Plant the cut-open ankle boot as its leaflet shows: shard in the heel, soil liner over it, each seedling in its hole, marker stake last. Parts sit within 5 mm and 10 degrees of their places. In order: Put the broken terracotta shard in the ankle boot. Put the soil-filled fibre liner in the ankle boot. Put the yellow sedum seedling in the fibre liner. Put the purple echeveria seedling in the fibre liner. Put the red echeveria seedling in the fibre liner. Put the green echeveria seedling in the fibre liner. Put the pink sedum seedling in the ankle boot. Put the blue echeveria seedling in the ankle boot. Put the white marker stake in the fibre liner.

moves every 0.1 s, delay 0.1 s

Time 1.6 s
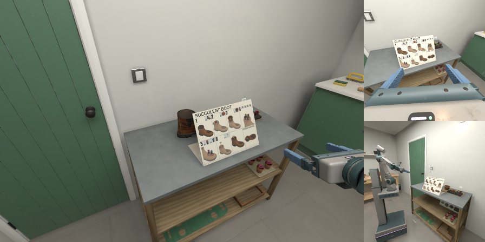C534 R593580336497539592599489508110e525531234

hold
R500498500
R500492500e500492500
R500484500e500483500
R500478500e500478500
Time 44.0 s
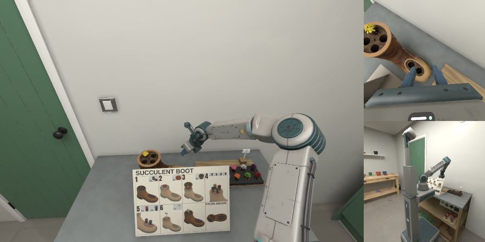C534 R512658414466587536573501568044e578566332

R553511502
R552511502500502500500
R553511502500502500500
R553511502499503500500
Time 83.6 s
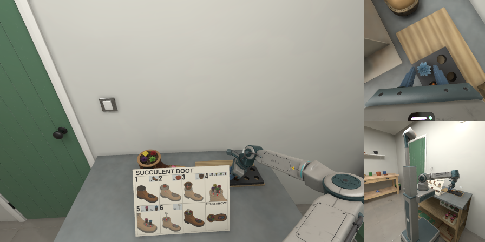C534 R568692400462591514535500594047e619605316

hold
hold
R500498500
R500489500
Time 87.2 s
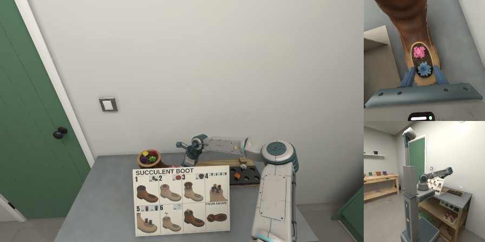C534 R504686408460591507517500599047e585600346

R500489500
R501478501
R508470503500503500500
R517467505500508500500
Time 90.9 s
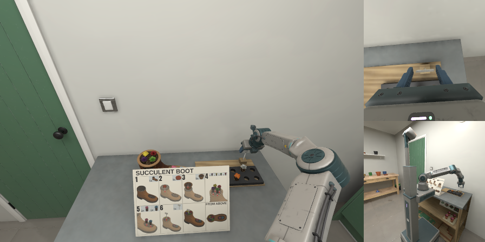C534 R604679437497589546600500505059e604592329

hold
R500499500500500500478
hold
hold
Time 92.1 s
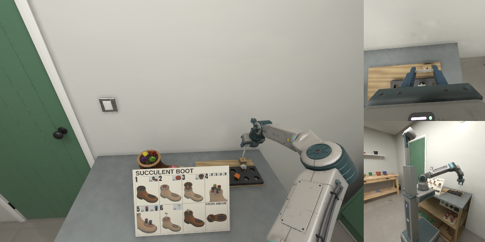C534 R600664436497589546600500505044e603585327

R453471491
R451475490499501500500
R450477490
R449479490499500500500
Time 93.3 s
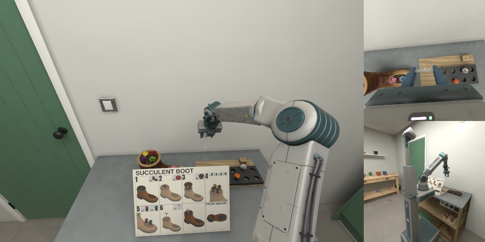C534 R537638423498590544600500505044e570551323

R446487489
R447488489
R447489489
R446490490
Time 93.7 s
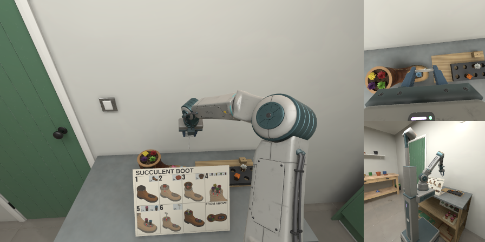C534 R511631418498590543600500504044e558548323

R446490489499500500500
R446491489
R445492489
R445494489
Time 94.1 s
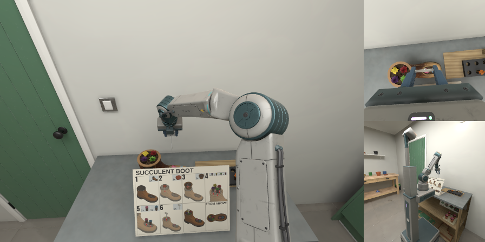C534 R490628413498591542600500504044e546547325

R447497489
R450500490500501500500
R461505492
R475509495
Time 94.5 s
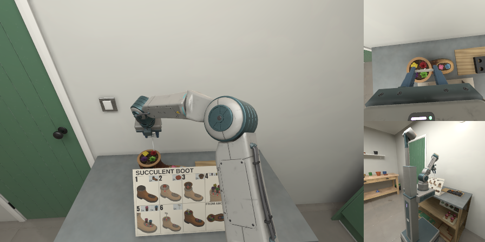C534 R467626409499591542600500503044e532551329

R489506498
hold
hold
hold
hold
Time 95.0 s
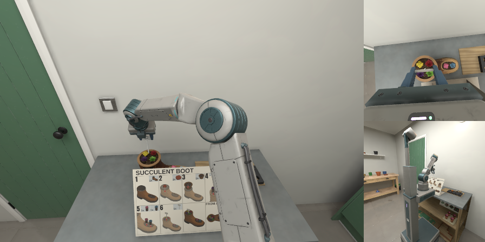C534 R460629407499591542600500503044e528553330

R499508499
R498517499501500500500
R498522499
R499521499
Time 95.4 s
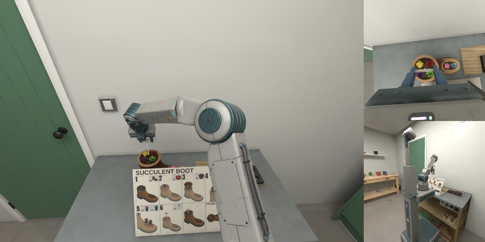C534 R460633407499591542600500503044e527554331

R500517500
R500514500
R500512500
R500511500
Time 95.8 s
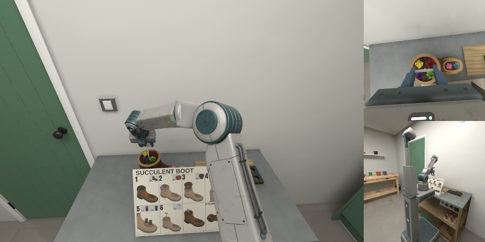C534 R460641407498591542600500503044e526556332

R501511500
R501512500
R500512499
R500510499
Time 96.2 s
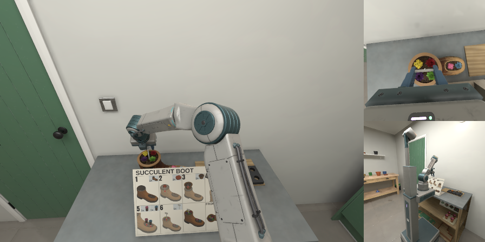C534 R460646407499591542600500503044e525557334

R500506500
hold
hold
R500500500501500500518
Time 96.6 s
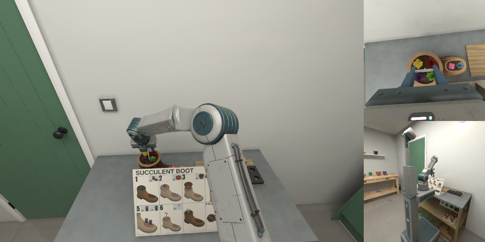C534 R460648407499591542600500503044e525558335

hold
hold
hold
R500498500
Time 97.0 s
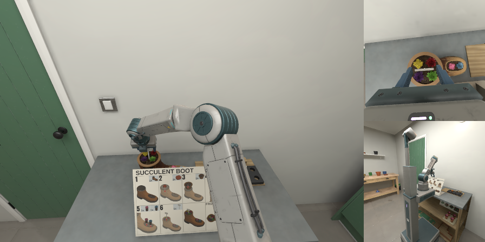C534 R460648407499590543600500503062e524558334

R500489500
R501478499
R505467493501500500500
R510461484503500500521
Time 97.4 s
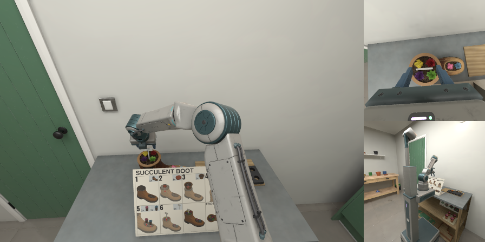C534 R460642406499590543600500503062e525556333

R516461474504500500500
R520465465504500500540
R523472461505500500500
R524478461504500500503
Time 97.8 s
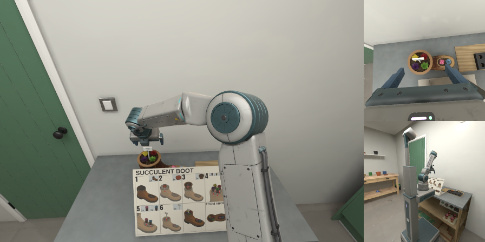C534 R467626394498587549600500503107e531543319

R520485468503500500500
R514491478502500500500
R507497489
hold
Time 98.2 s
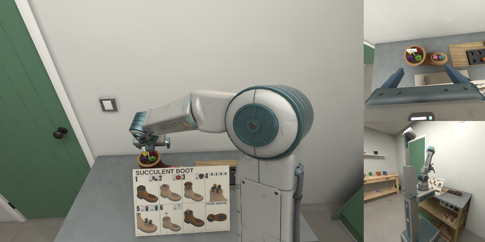C534 R475620382498585553600501503110e536532301

R500500500
hold
hold
hold
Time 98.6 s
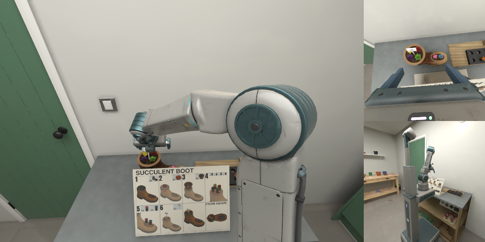C534 R475620382498585553600500503110e536532299

hold
hold
hold
hold
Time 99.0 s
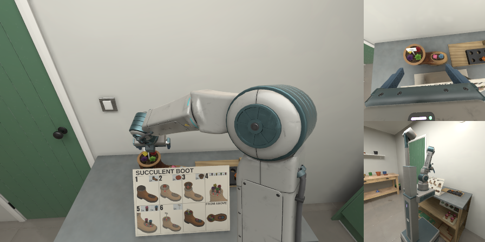C534 R475620382498585553600500503110e536532299

hold
hold
hold
hold
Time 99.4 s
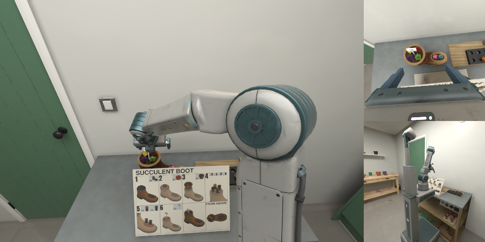C534 R475620382498585553600500503110e536532299

done
